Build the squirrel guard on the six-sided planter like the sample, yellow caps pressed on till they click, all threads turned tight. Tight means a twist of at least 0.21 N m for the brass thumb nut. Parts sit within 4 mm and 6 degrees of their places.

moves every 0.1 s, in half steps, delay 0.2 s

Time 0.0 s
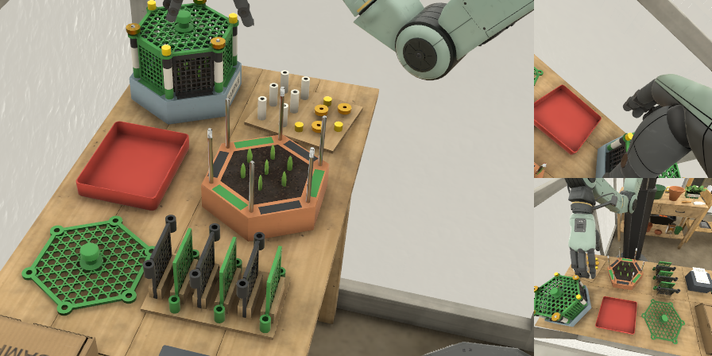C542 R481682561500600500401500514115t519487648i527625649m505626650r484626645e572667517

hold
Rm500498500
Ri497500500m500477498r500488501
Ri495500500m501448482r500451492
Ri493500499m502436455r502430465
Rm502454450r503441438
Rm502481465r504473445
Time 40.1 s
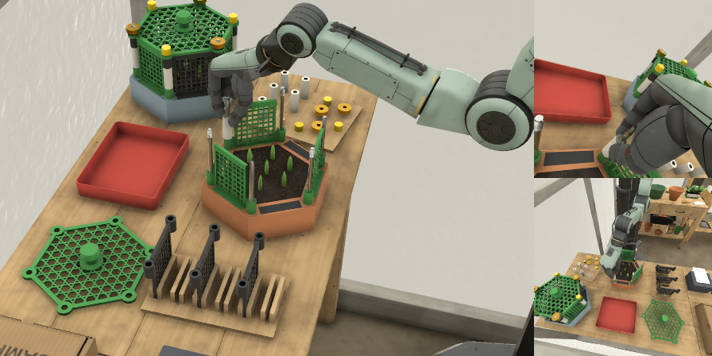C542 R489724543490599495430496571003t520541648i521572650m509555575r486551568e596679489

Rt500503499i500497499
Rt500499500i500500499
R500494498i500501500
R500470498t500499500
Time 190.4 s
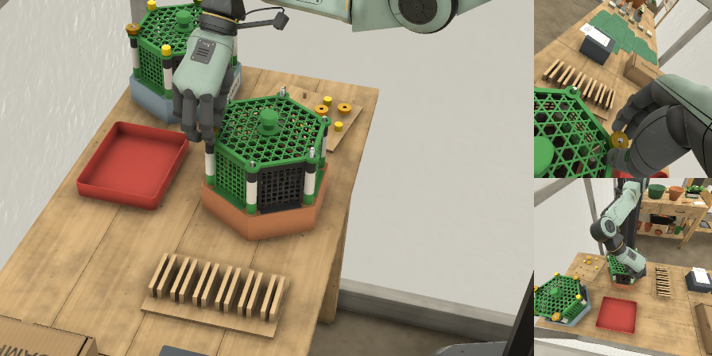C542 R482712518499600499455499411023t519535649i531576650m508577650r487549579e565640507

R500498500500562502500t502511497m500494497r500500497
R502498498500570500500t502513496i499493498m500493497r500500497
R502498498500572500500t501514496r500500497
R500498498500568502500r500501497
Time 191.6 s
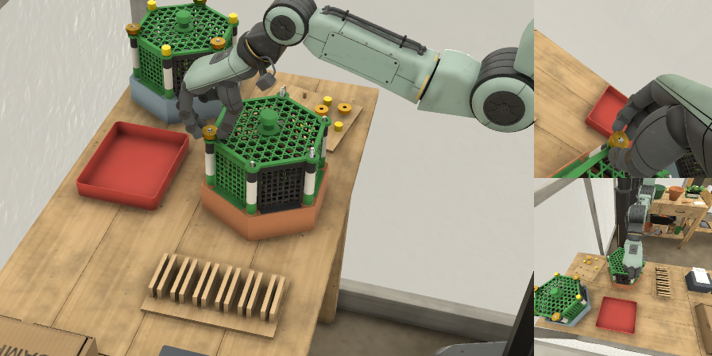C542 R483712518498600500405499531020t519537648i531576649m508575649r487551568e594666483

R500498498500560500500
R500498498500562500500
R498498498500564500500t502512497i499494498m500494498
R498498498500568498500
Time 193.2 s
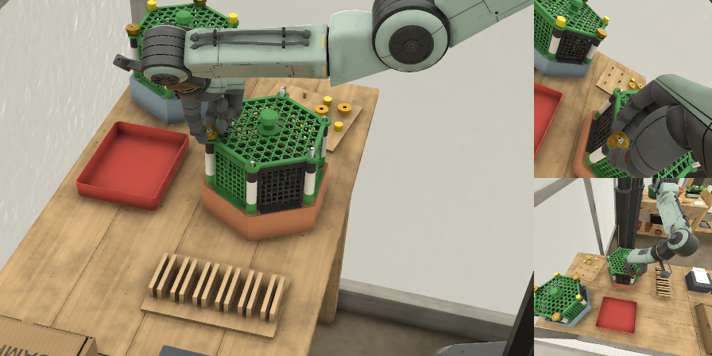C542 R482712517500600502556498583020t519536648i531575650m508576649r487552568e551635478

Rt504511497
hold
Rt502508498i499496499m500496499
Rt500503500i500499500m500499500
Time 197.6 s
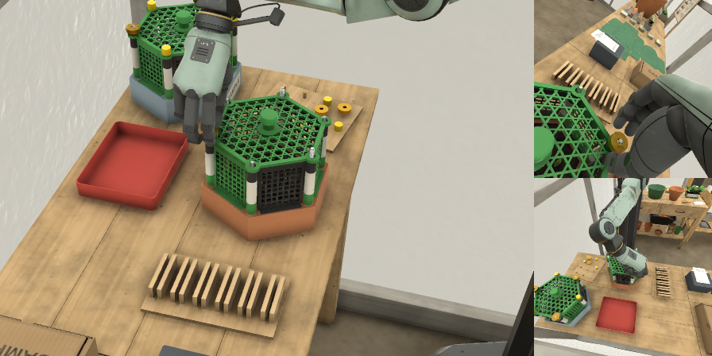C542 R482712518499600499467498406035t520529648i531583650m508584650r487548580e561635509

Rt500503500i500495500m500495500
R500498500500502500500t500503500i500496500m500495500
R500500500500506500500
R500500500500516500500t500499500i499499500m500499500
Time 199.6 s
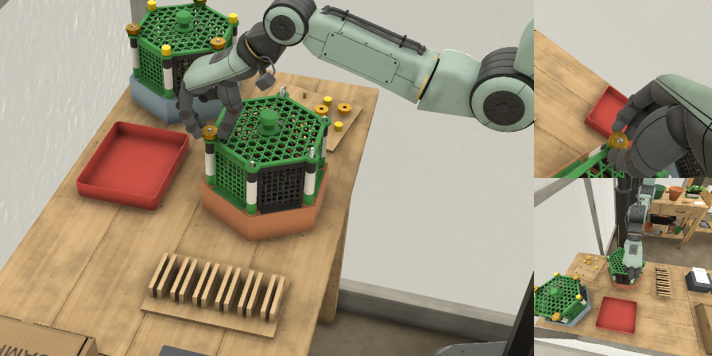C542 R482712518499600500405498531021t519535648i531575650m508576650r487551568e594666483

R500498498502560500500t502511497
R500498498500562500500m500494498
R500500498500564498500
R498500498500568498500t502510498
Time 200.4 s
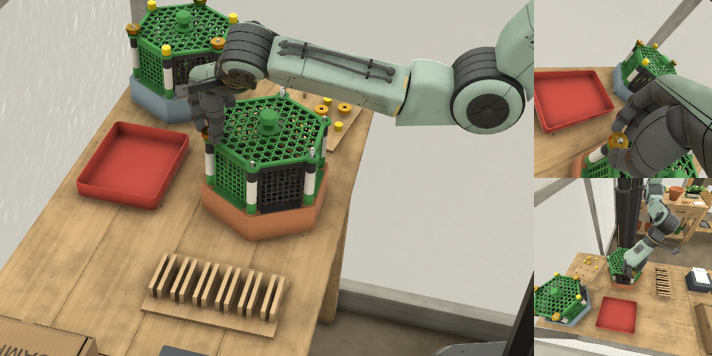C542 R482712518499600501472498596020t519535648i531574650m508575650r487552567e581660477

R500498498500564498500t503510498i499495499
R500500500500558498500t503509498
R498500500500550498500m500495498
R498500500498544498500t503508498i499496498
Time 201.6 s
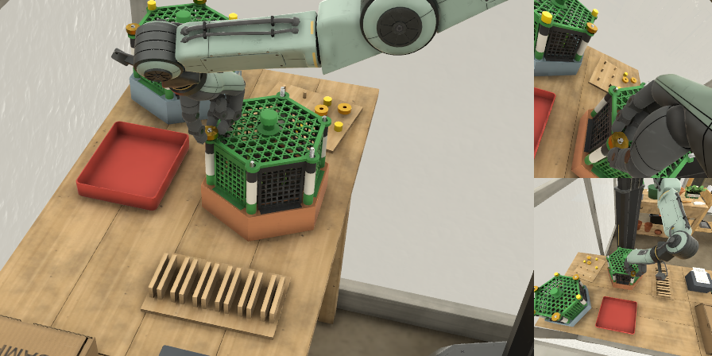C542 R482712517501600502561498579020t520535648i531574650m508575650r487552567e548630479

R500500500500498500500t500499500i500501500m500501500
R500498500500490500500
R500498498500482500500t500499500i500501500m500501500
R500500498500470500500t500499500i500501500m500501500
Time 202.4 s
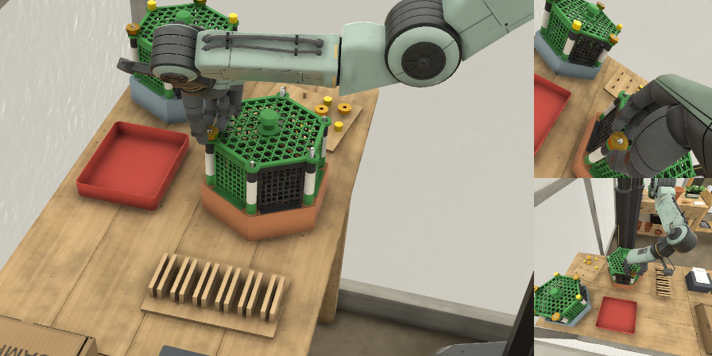C542 R482712517501600501538499593028t520532648i531578650m508579650r487552568e557642478

R502502500500434502500i499501500r500499506
R502502500500428502500r500498505
R502500500500426500500r500498505
R502500500500428500500
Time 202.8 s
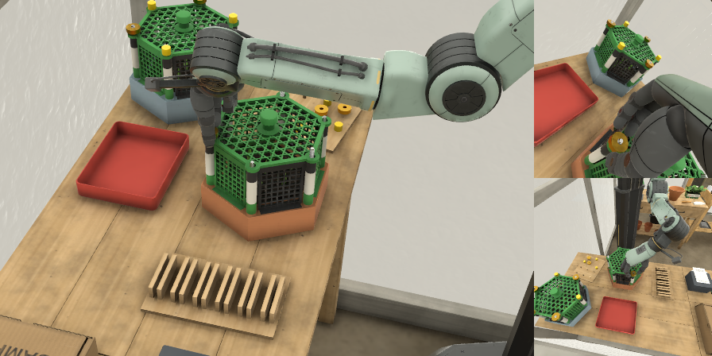C542 R482712517500600502490498599035t519529648i531583650m508583650r487550575e573655476

R502502502500432502500
R500502502498436502500r500500501
R500502500498438500500
R500502500500440500500
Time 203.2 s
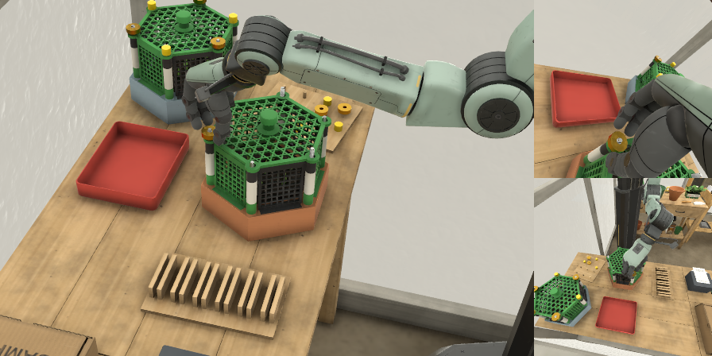C542 R483712517499600502440498580035t519529648i530583650m508583650r487548579e587663478

R500500502500442502500
R500500502498444502500
R500500502498444500500
R500500502498444500500
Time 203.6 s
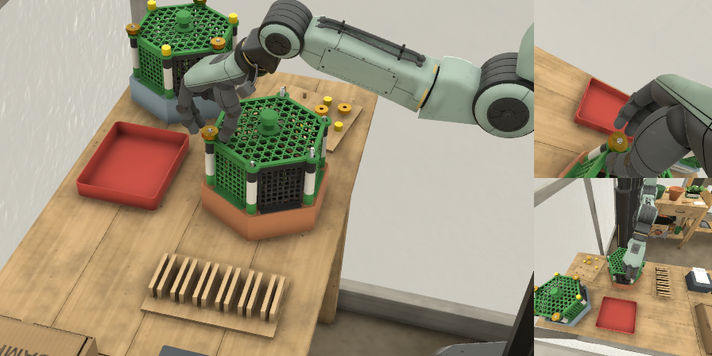C542 R483712517499600502410498544035t519529648i530583650m508583650r487548580e594666481

R500500500498444500500
R500502500498442498500
R500502502500438498500
R500500502500436500500
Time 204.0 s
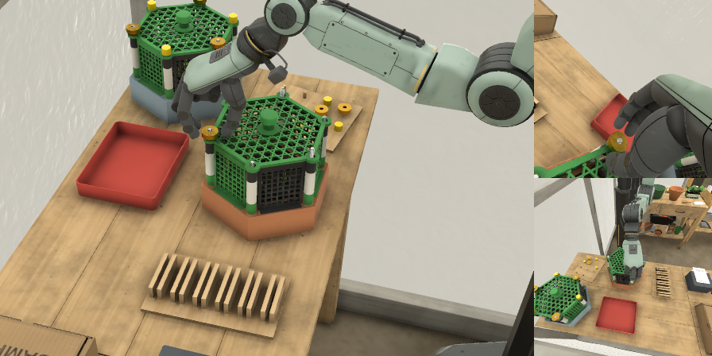C542 R483712517498600501400498502035t519529648i530583650m508583650r487548580e593665486

R498500502498434500500
R498500500498432498500
R500500500498432498500
R500500500500432498500
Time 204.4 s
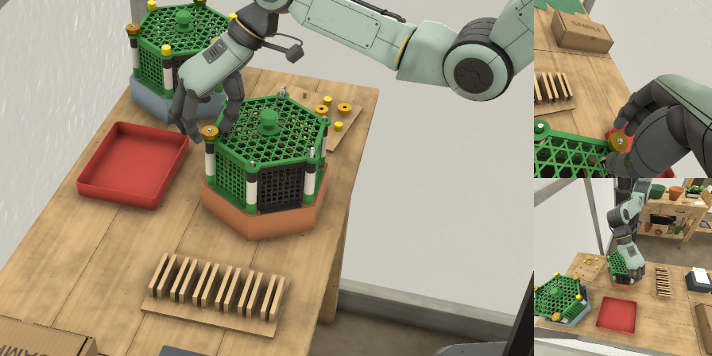C542 R482712518498600500411498454035t519529648i530583650m508583650r487548580e585659494

R500498502500438500500
R500498502500446500500
R500500500500452498500
R500498498500460498500
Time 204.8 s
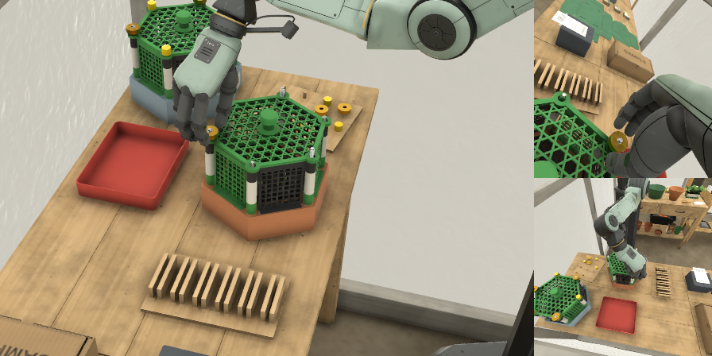C542 R482712518498600499444498417035t519529648i530583650m508583650r487548580e572648503

R500498500500474498500
R500500500500488500500
hold
hold
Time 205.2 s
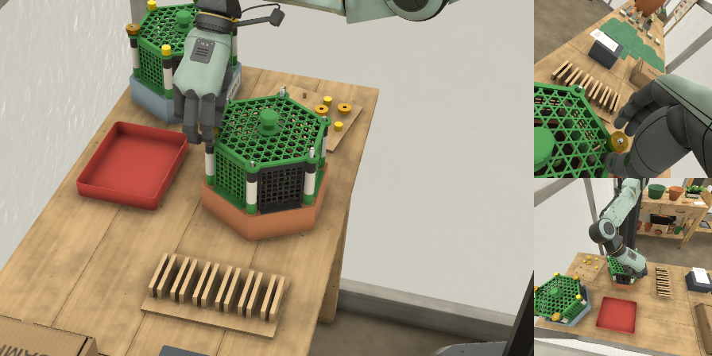C542 R482712518500600498467498406035t519529648i530583650m508583650r487548580e561635509

Ri500499500m500498500
Rt500504500i500496500m500495500
Ri500496500m500495500
Ri500495500m500495500
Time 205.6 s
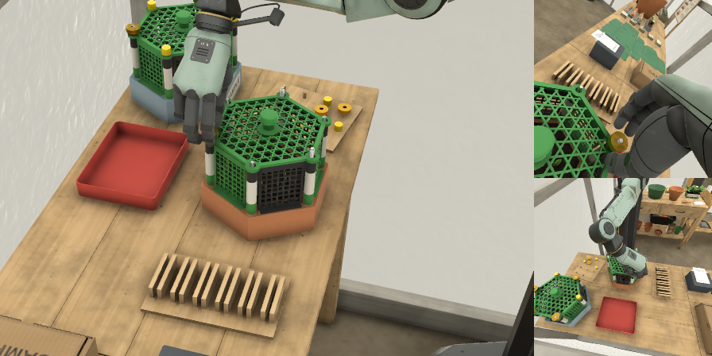C542 R482712518499600498468498405034t519529648i530582650m508582650r487548580e561634509

R502500500500504500500t500503500i500495500m500495500
R502500500500508500500t500503500
R500500500500516500500m500499500
R500500500500528500500t500504499i500498499m500497498
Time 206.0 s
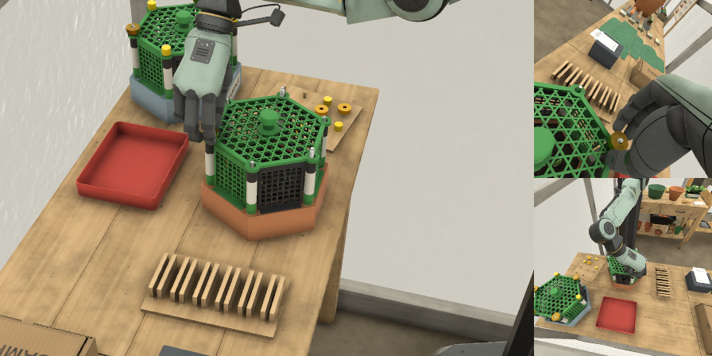C542 R482712518499600498466498406024t520533648i530577650m508576650r487548580e561635509

R502500500500540500500t501513497i499493498m500493497r500500497
R502500500500550500500t503520494i499490497m500489496r500500496
R502500500500554500500t503518495i499491497m499490496
R502500500500562502500m499489496r500500497
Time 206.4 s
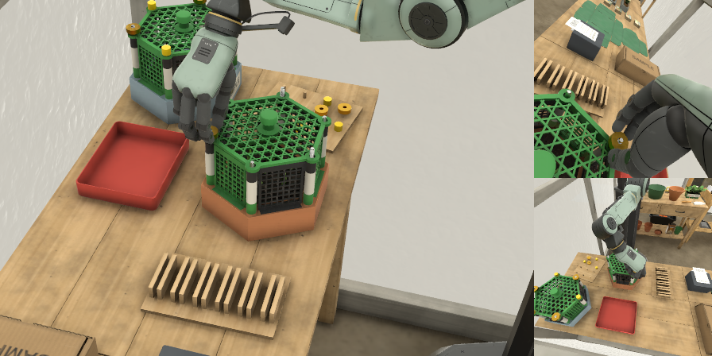C542 R482712518499600499443499418021t519535648i531575650m508576650r487548578e568644505

R502500498500570502500t502515496i498492498m499490496r500500497
R502498498500572500500m500491497r500500497
R502498500500570500500t502514496i499493498r500501497
R500500500500566500500t502513497r500501497
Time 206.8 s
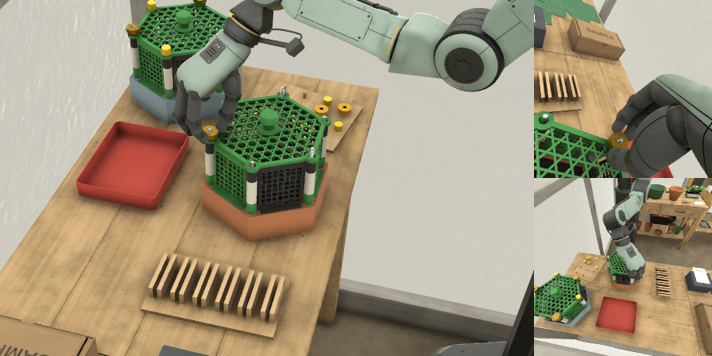C542 R483712518499600499411498455021t519535648i531575650m508575650r487548574e582657497

R502500498502562500500t502511497i499494498m500492497r500501497
R502500498502560500500r500501497
R500500498502558500500t502510498
R500500498502558500500m499493498r500501498
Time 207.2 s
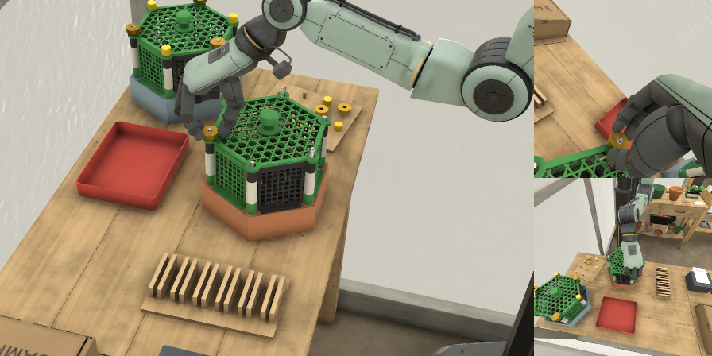C542 R483712518499600500400499503021t519535648i531575650m508575650r487550570e591664488

R502500498500556500500t502510498i499495499r500502498
R502500498500556500500
R500500498502558500500t502509498
R500500498502560498500t501508498m500494497
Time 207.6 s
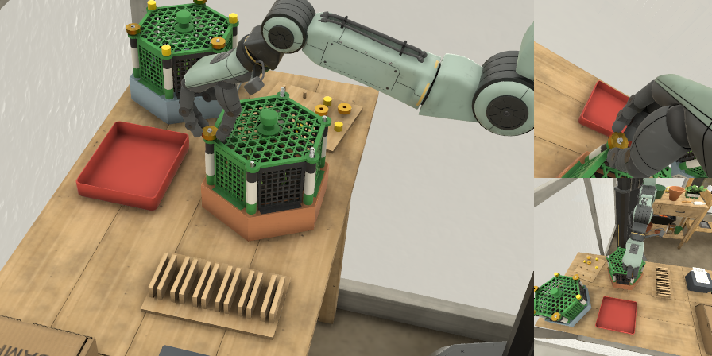C542 R483712518498600500411498546021t520535648i531576650m508575650r487552567e594666482

R500500498502562498500
R500500498502564498500t500507498i499495499m500495498
R500500498500568498500
R500500498500572498500t501508498
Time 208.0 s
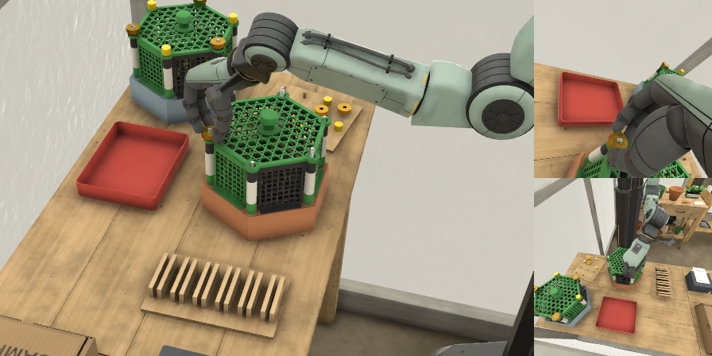C542 R483712518498600501442498581021t520535648i531575650m508575650r487552567e590665478

R500500498502574498500
R500500498502572498500
R500500498500568498500
R500500498500564498500
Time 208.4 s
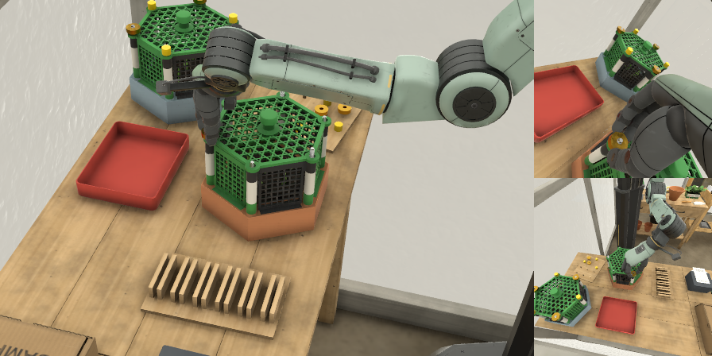C542 R482712518499600502493498600022t520534648i530575650m508575650r487552567e577658476

R500500500500556498500
R500500500498546498500t501507499i500497499m500495498
R500498500498528500500t501505499i500498499m500496498r500499501
Rt502505499
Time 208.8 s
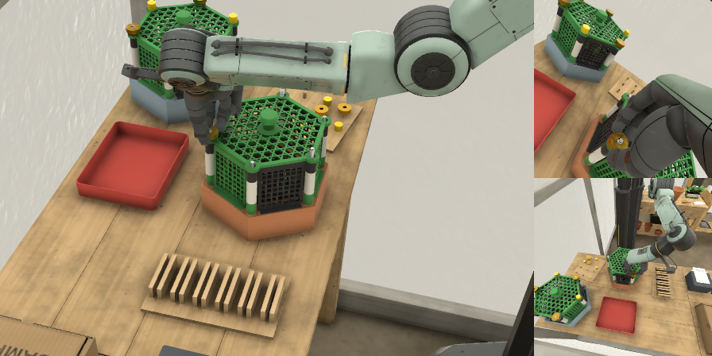C542 R482712518500600502538498592022t519534648i530575650m508575650r487552567e561645477

R502498498r500499502
Rt502507498i499497499m500495498
Rr499500500
R500500500t500503500i500499500m500498500r500500499
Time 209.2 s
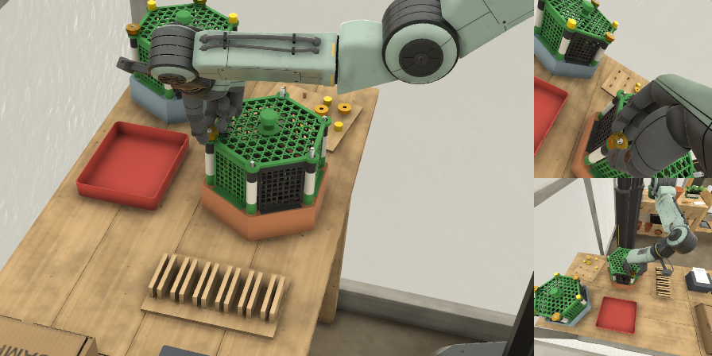C542 R482712517500600502546498589022t520534648i531575650m508576650r487551568e556641478

R500502500t500499500i501500500m500501500
Rt500499500i500501500
Rt500499500m500501500
Rt500499500i499501500m500501500
Rt500497500i500503500m500503500
Rt500494500i500508500m500508500r500499502
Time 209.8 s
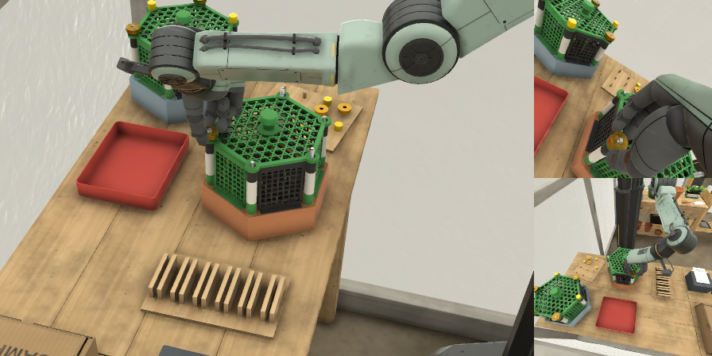C542 R482712517500600502545498589025t520533649i531576650m508577650r487551568e556641478

Rt500495500m500507500r500499506
Rt500498500m500504500r500497508
Rr500498508
R500498500r500499506
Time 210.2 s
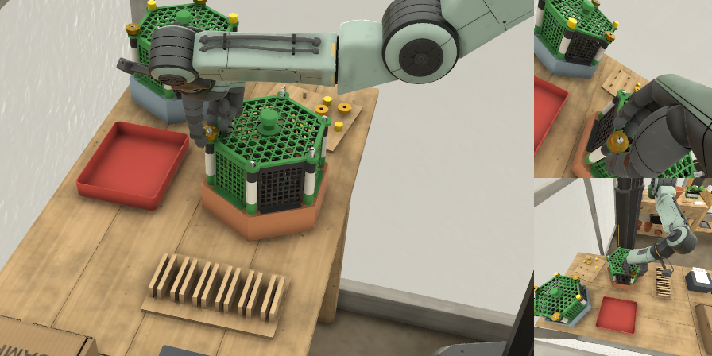C542 R482712517500600501545498589037t519527649i531584650m508584650r487550572e556641478

R500496500
R500474500
R502448500500496500500
R512446512500488500500
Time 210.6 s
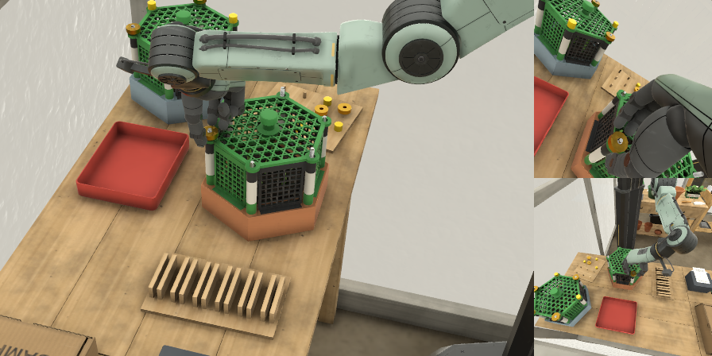C542 R482711517501600501545498589038t519528649i531584650m508585650r487548579e556641478

R525458530500480498500
R531464539500476498500
R536470545500474500500
R554490566500468500500
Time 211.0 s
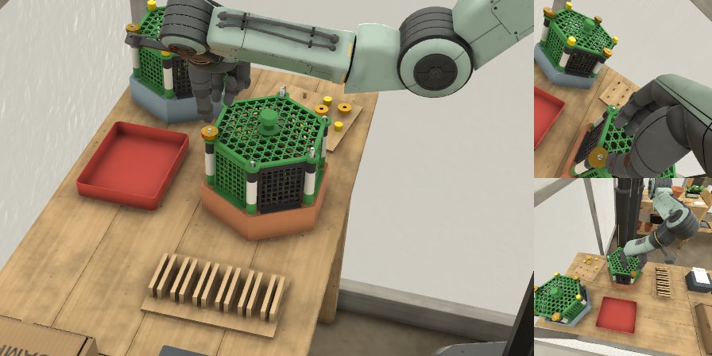C542 R486700522501600501535499594038t519528649i531584650m508585650r487548579e562647478

R569508586500460500500
R577518595500456500500
R579520598502454500500
R579522598502454500500
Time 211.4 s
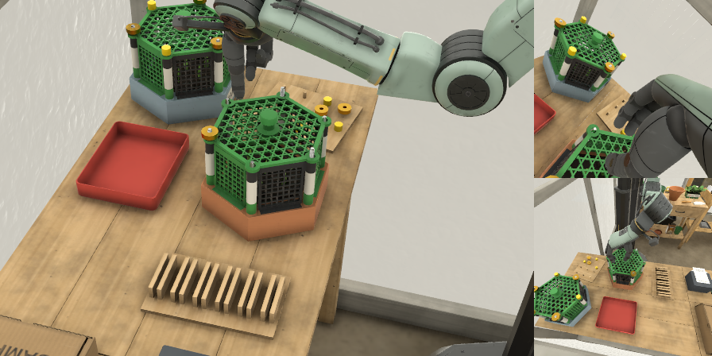C542 R498699537500600500509500600038t519528649i531584650m508585650r487548579e578658483

R579524596500456502500
R577524595500456502500
R574524593502458500500
R572534589502458500500
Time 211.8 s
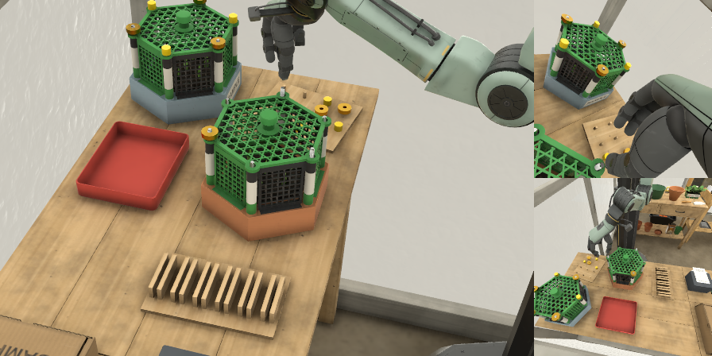C542 R515704559500600500474500596037t519528649i531584650m508585650r487548579e598666488

R567544584500458502500
R559558575500460502500
R551572564500462500500
R538584548500462500500
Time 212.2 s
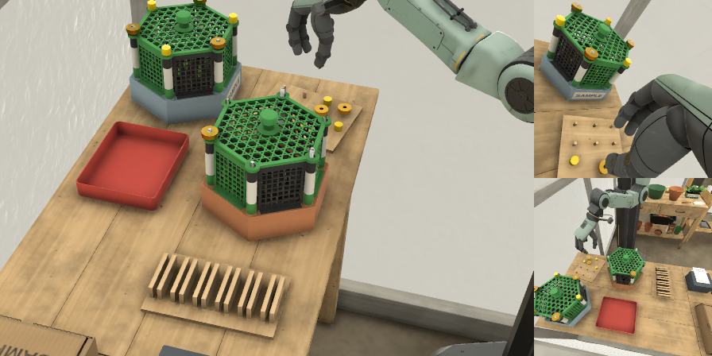C542 R530712578500600500444500583037t519528649i531584650m508585650r487548579e608668493

R521594529502462500500
R512602514502464500500
R505590505500472500500
R500570500500482500500
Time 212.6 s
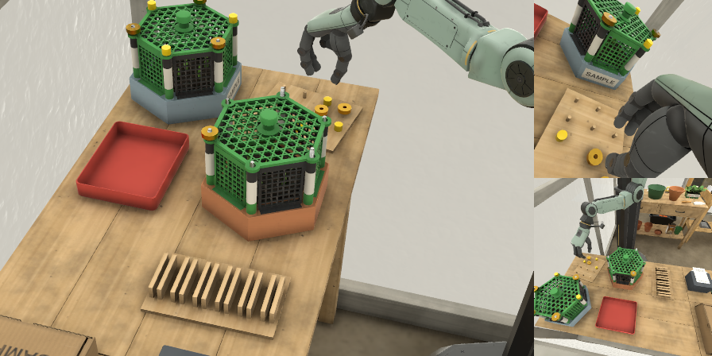C542 R538731588500600500422500562037t519528649i531584650m508585650r487548579e611667500

R500538500
R500512498500498502500
R500500498
hold
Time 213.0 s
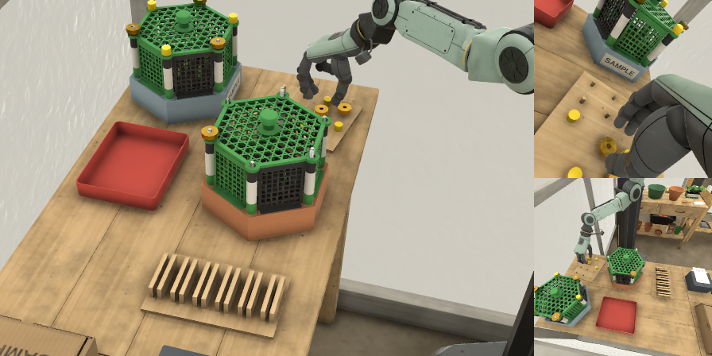C542 R538744588500600500415500553037t519528649i531584650m508585650r487548579e609665505

R500502498
R498516500
R498530498
R500532498
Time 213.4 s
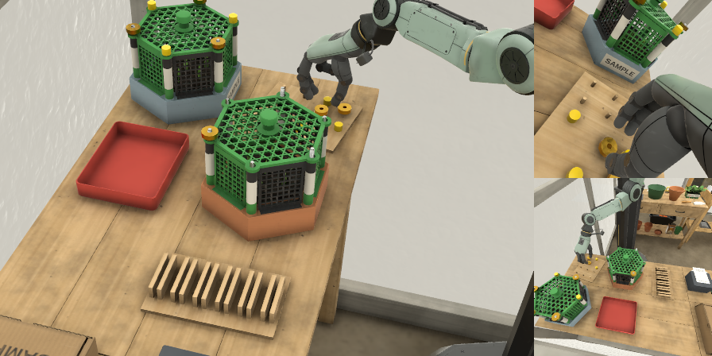C542 R538744588500600500415500553037t519528649i531584650m508585650r487548579e610665505

R500530498
R500520500
hold
hold
